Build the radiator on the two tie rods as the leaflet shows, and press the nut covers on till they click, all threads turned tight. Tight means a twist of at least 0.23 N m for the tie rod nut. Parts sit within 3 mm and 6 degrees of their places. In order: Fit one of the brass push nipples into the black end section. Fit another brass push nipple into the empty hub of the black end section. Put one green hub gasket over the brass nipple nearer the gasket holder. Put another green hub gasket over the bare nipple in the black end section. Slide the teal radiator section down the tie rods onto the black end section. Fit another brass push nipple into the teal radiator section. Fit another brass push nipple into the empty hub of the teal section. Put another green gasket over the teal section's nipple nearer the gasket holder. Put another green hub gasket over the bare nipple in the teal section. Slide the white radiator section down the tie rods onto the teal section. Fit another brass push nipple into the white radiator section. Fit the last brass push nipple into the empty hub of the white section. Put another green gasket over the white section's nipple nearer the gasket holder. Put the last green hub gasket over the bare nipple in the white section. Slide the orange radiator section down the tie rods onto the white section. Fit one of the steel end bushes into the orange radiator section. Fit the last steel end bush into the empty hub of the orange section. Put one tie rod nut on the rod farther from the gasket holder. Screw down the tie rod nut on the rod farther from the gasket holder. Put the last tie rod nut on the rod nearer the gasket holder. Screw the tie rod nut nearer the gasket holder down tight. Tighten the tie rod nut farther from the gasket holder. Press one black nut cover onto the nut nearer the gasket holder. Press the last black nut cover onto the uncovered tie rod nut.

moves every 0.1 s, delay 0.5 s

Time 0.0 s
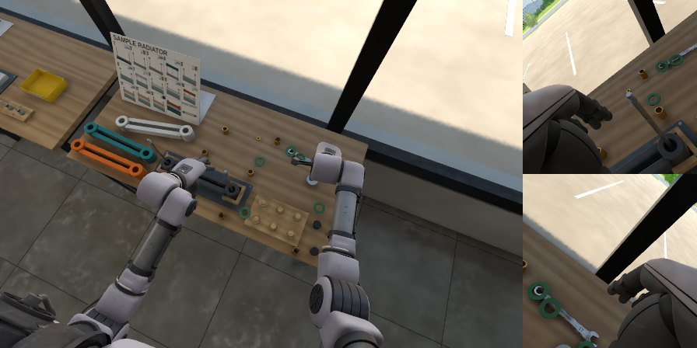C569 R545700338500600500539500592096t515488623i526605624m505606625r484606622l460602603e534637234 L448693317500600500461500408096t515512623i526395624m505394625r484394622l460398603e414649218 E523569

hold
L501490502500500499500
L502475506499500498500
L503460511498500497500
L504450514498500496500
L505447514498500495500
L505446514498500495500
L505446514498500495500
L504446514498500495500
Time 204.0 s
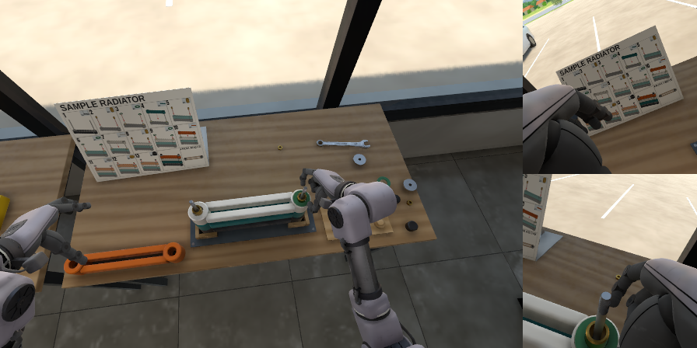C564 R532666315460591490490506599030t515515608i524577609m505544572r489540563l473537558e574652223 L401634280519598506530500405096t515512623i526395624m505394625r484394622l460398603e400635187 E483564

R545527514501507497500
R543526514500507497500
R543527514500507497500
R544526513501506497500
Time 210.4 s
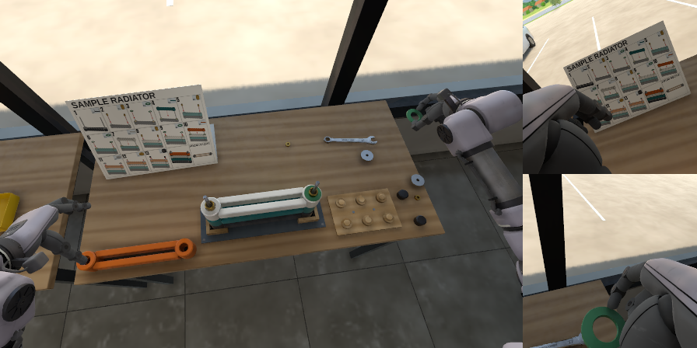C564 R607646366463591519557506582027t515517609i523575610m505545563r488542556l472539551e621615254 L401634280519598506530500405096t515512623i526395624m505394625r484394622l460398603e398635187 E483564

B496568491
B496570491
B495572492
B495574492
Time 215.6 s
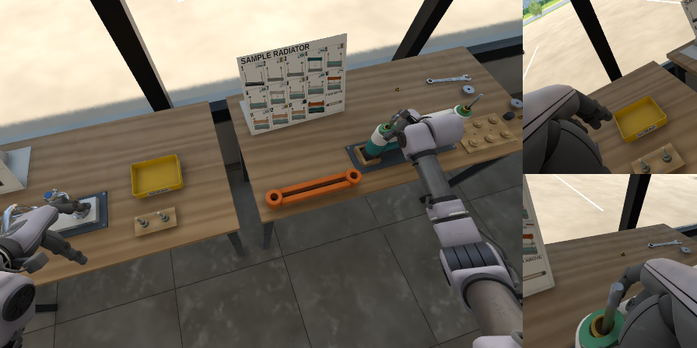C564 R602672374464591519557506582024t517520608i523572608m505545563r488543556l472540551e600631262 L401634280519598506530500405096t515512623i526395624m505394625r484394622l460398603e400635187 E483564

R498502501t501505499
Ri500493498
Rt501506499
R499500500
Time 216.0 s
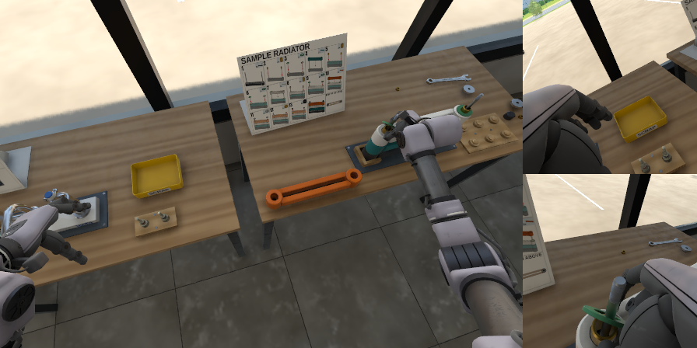C564 R602673374464591519557506582017t516525608i523568609m505545563r488543556l472540551e600632262 L401634280519598506530500405096t515512623i526395624m505394625r484394622l460398603e400635187 E483564

hold
Rt502506498
Rt502506498
Rt501504499i499497500
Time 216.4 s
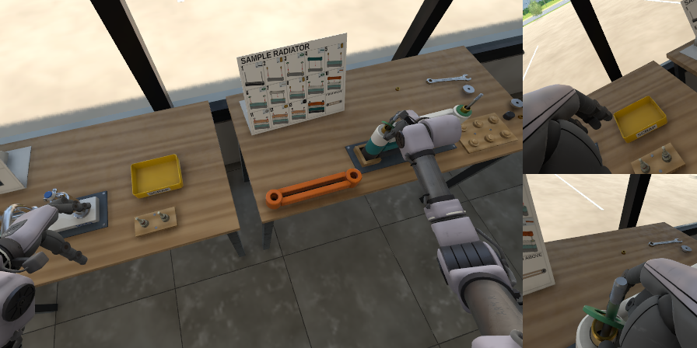C564 R601673374464591519557506582017t516525608i523568609m505545563r488543556l472540551e599632262 L401634280519598506530500405096t515512623i526395624m505394625r484394622l460398603e400635187 E483564

Rt501503499i500498500m500499502r500499501l500499501
Rm500499503r500499502l500499502
Rm500499503r500499503
Rm500500502
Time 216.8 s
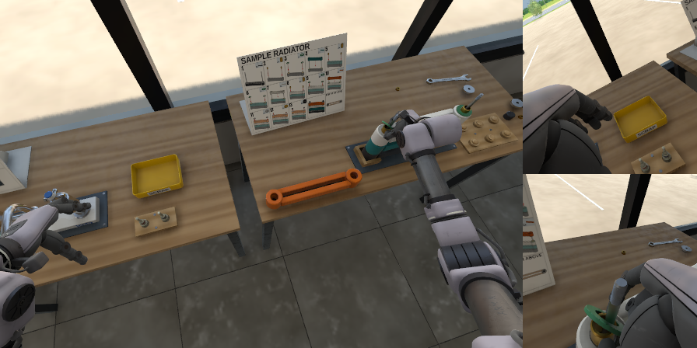C564 R601673374464591519557506582013t516527608i523565608m505545563r488543556l472540551e599631262 L401634280519598506530500405096t515512623i526395624m505394625r484394622l460398603e400635187 E483564

Rl500500501
Rm500500501
hold
hold
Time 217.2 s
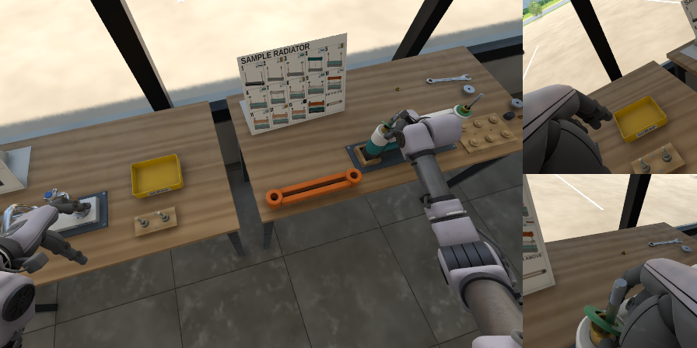C564 R601673374464591519557506582012t516527608i523565608m505544565r488542557l472539552e599631262 L401634280519598506530500405096t515512623i526395624m505394625r484394622l460398603e400635187 E483564

hold
hold
Rt502503499
hold
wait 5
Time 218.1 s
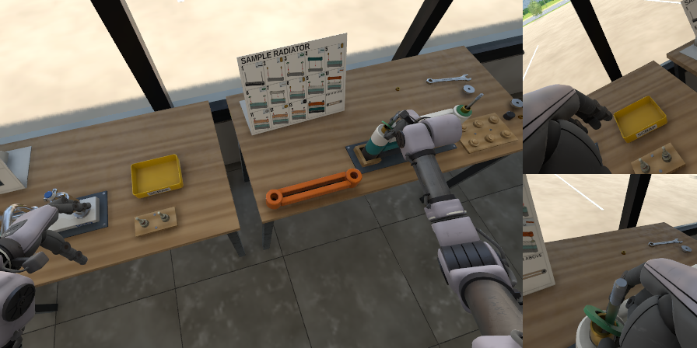C564 R601673374464591519557506582012t516527608i523565608m505544567r488542559l472539554e599631262 L401634280519598506530500405096t515512623i526395624m505394625r484394622l460398603e400635187 E483564

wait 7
Rt501501500i500499500
Rt500499500i500501500
hold
Rt500499500i500501500
R500501500t500498500i500501500
Rt500497500i500503500
Rt500493500i501507501m500500502r500499501l500499501
Rt500491501i501511502m500500504r500499504l500499503
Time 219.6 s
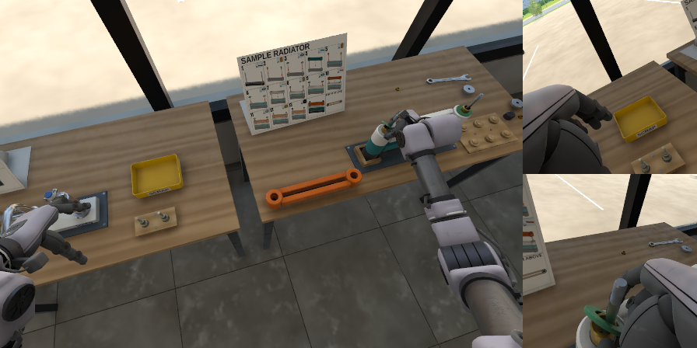C564 R601673374464591519557506582013t516527608i523565608m505544567r488542559l472539554e599631262 L401634280519598506530500405096t515512623i526395624m505394625r484394622l460398603e400635187 E483564

Ri501508501m500500505r500499505l500499504
Ri500504501m500500504r500499505l500499504
Rt499499500m500500503
hold
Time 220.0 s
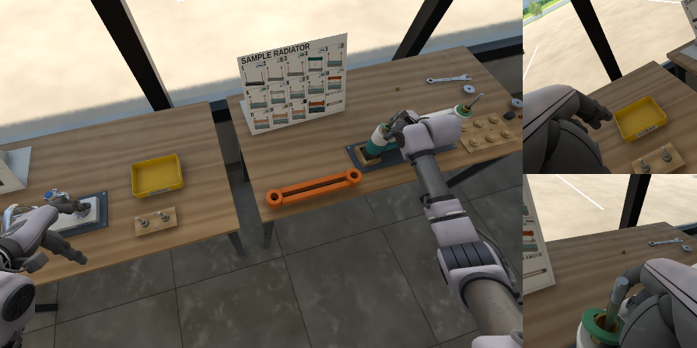C564 R601674374463591519557506582017t516524608i523568608m505544567r488542559l472539554e599632262 L401634280519598506530500405096t515512623i526395624m505394625r484394622l460398603e400635187 E483564

R500498500m500500501l500500501
R500496500
R500494500
R500493500
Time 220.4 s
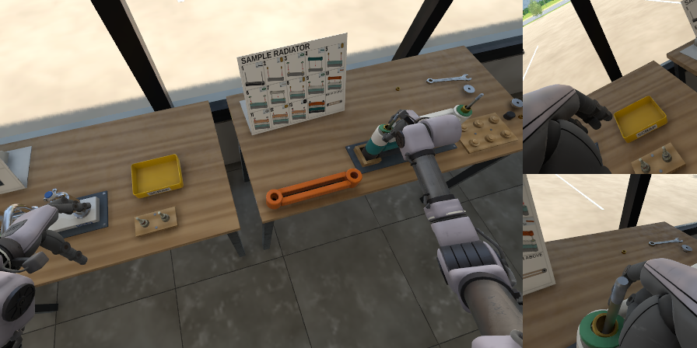C564 R601674374464591519557506582030t516516609i524577609m505544572r489540565l473538558e599632262 L401634280519598506530500405096t515512623i526395624m505394625r484394622l460398603e400635187 E483564

R500491500
R500489500
R500489500
R500489501
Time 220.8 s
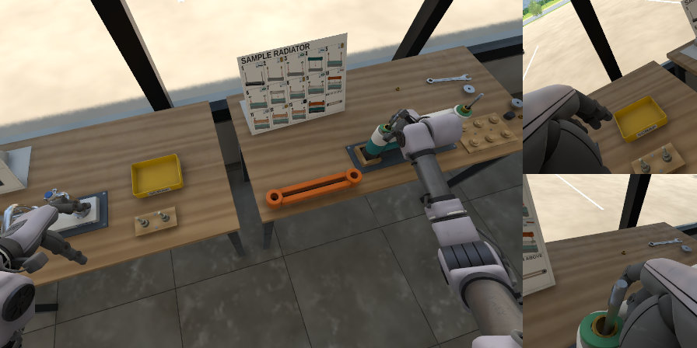C564 R601673374464591519557506582030t515515609i524577610m505544574r489540565l473538559e600631262 L401634280519598506530500405096t515512623i526395624m505394625r484394622l460398603e400635187 E483564

R500494500
R500497500
hold
hold
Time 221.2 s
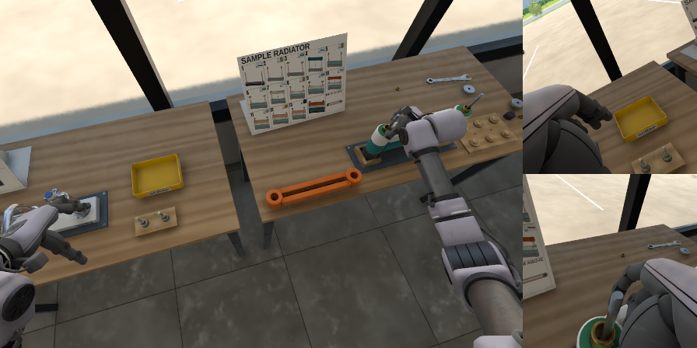C564 R601668374464591519557506582030t515515609i524577610m505544574r489540565l473538559e601630262 L401634280519598506530500405096t515512623i526395624m505394625r484394622l460398603e400635187 E483564

hold
hold
hold
hold
hold
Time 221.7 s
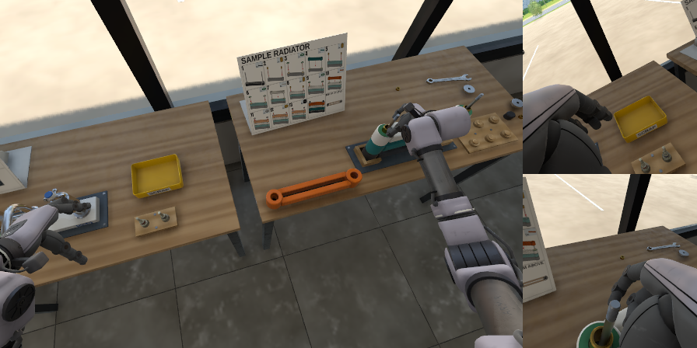C564 R601666374464591519557506582030t515515609i524577610m505544574r489540565l473538559e602630263 L401634280519598506530500405096t515512623i526395624m505394625r484394622l460398603e400635187 E483564

R499507499500501500500
R497513498
R495516498500501500500
R497514499
R499512500500501500500
R500509500
R500506500
R500502500
hold
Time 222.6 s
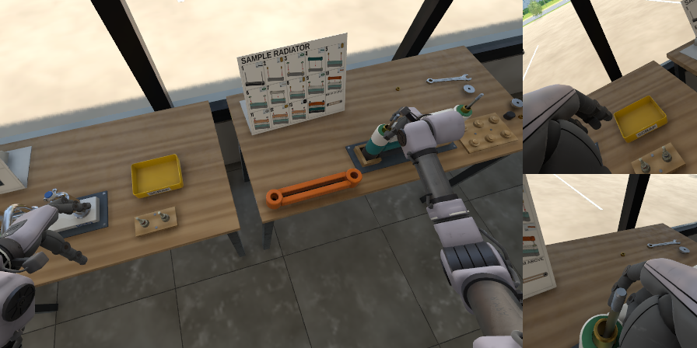C564 R600670374464591519558506581030t515515609i524577610m505544574r489540565l473538559e600631262 L401634280519598506530500405096t515512623i526395624m505394625r484394622l460398603e400635187 E483564

Rt500501499i500499500
Rt500504500i499495500
Rt500504500
Rt500502500i500499500
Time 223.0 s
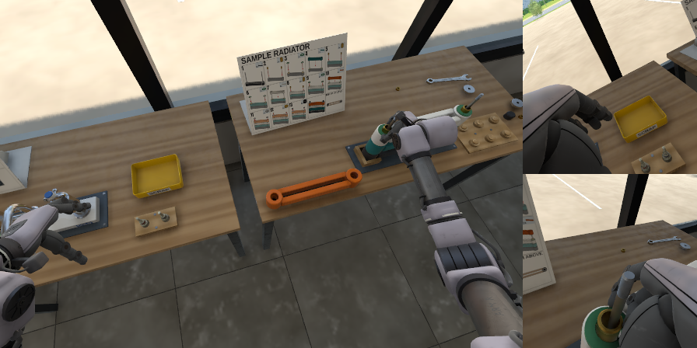C564 R600674374464591520559506581030t515515609i524577609m505544574r489540565l473538559e598633262 L401634280519598506530500405096t515512623i526395624m505394625r484394622l460398603e400635187 E483564

Rt501505499i500498499l500500499
Rt501506499i500496499m500500497r500500498l500500498
Rr500500497l500500497
R501501500t500506499m500500497r500500497
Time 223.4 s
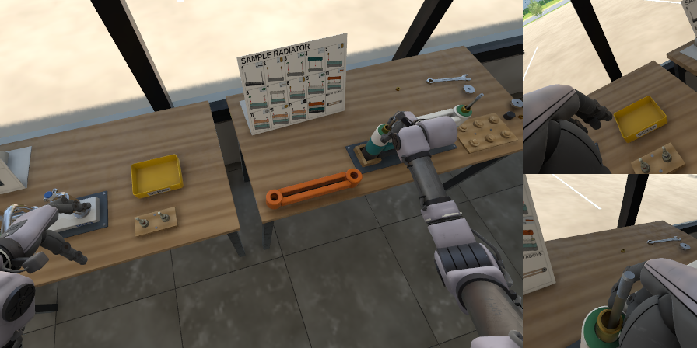C564 R600674374464591520559506581028t515517609i523575610m505544574r489540565l473538559e598633262 L401634280519598506530500405096t515512623i526395624m505394625r484394622l460398603e400635187 E483564

R502501501m500500497r500500497l500500498
R503501501m500500497r500501498l500501498
R503501501
R503501500
R503501500
R503501500
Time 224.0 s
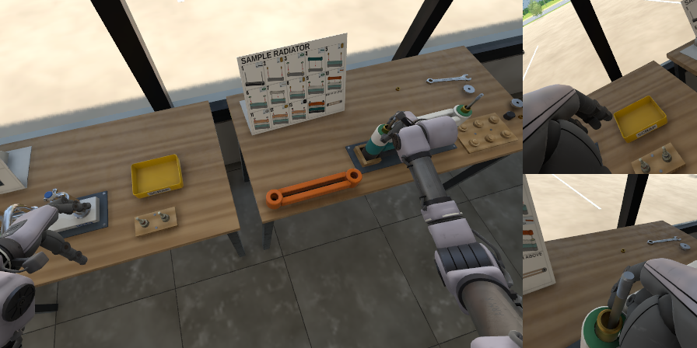C564 R600674374464591520559506581027t515517608i524575609m505544570r489540562l473538556e598633262 L401634280519598506530500405096t515512623i526395624m505394625r484394622l460398603e400635187 E483564

hold
hold
R500501500m500500499r500500499l500500499
R499501499
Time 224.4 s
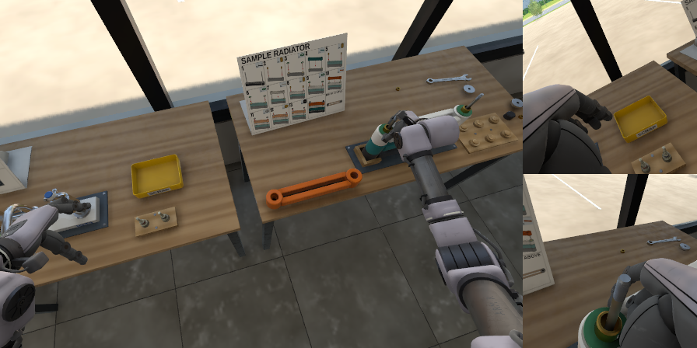C564 R601674374464591520559506581027t515518608i524575610m505544568r489541561l473539555e599632262 L401634280519598506530500405096t515512623i526395624m505394625r484394622l460398603e400635187 E483564

R498501499
hold
hold
hold
R498501499
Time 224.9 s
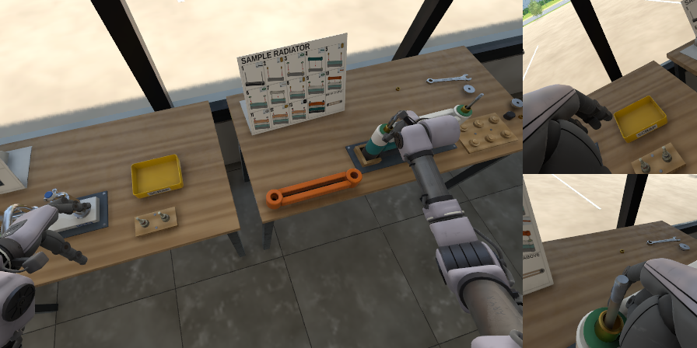C564 R601674374464591520559506581027t515518608i524575610m505544567r488541560l473539554e599632262 L401634280519598506530500405096t515512623i526395624m505394625r484394622l460398603e400635187 E483564

R497501499t501504500i500496499
Rt500501500i500499500
R498500500t500499500i500501500
hold
R499499500t500498500i500501500
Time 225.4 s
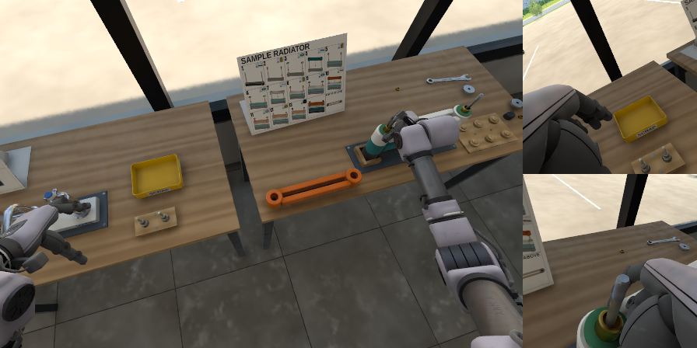C564 R601674374464591520559506581027t515518608i524576610m505544567r488541560l473539554e599632262 L401634280519598506530500405096t515512623i526395624m505394625r484394622l460398603e400635187 E483564

R500496500t500498500i500502501
R502491499t500498500
R509482495i500501500m500500504r500499503l500499503
R516475491t501499500i500500499m500500505r500499505l500499504
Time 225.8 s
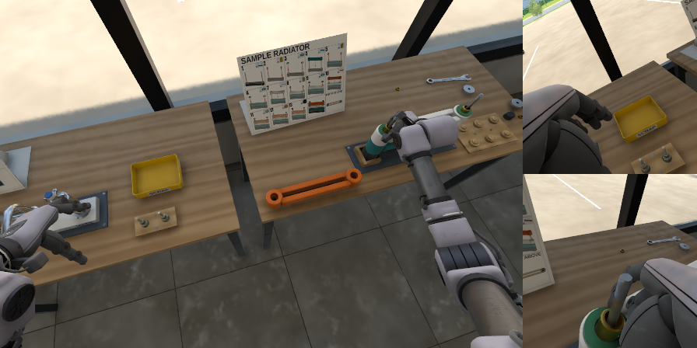C564 R600674374464591519559506581028t515517608i524576610m505544567r488541560l473539554e598632262 L401634280519598506530500405096t515512623i526395624m505394625r484394622l460398603e400635187 E483564

R523475488t501500500m500500505l500499504
R524479487m500500503r500500503
R516488491m500500502l500500502
hold
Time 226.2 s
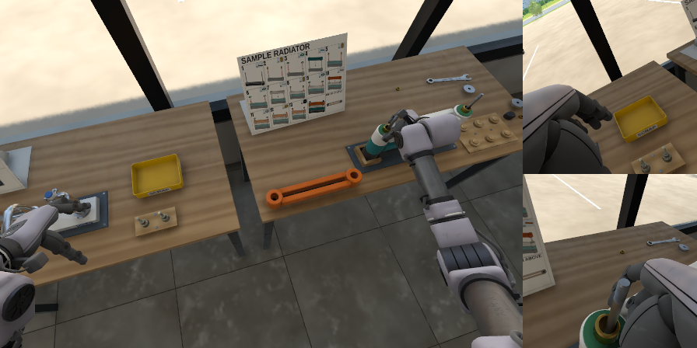C564 R601672374464591520559506581030t514515608i524578610m505544567r488541560l473539554e599632262 L401634280519598506530500405096t515512623i526395624m505394625r484394622l460398603e400635187 E483564

Rm500500501
hold
hold
Rt500498503i500503505m500500504
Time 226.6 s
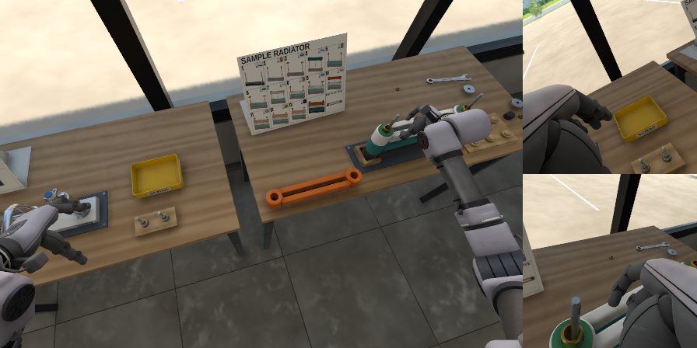C564 R610662369464591520559506581030t515515608i524578609m505544573r489540565l473537558e612625257 L401634280519598506530500405096t515512623i526395624m505394625r484394622l460398603e400635187 E483564

Rt500492511i501512513m500505522
Rt500482514i502521514m500525542
Rt500476510i502519508m500549542
Rt500483504i501513501m500550526
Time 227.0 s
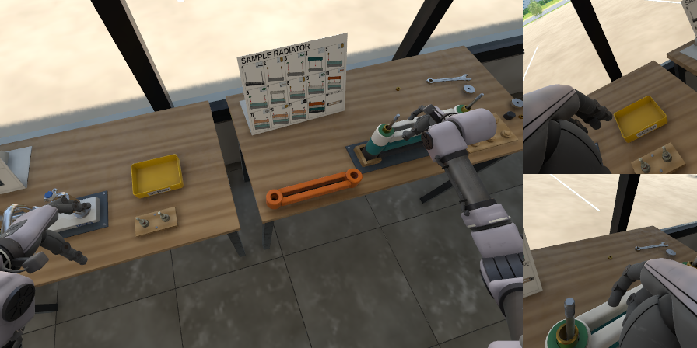C564 R610662369464591519559506581030t515515608i524578609m505544574r489540566l473537560e614624256 L401634280519598506530500405096t515512623i526395624m505394625r484394622l460398603e400635187 E483564

Rm500535507
Rt500497500m500518501
Ri500501500
Rt500504501i499495501m500498500
